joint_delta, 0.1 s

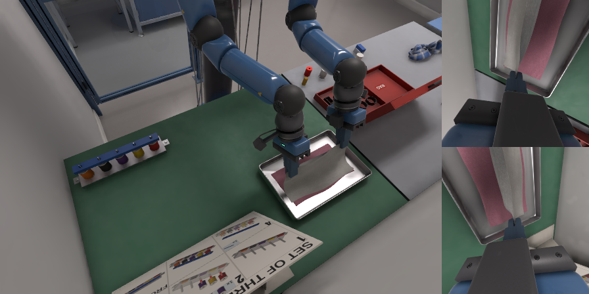R joints -23 25 70 -5 -69 -80, 642 5 924, 43 10 -90, 87 21 45, 2. L joints -5 10 91 -8 -76 -72, 595 203 924, 44 10 -89, -87 -20 -45, 2. Torso joints 780. Base. Camera 869 -288 1530, -50 16 -85, 28 96 2

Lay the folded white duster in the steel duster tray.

R497475493504514504502 L496479483507515508498 B500500500
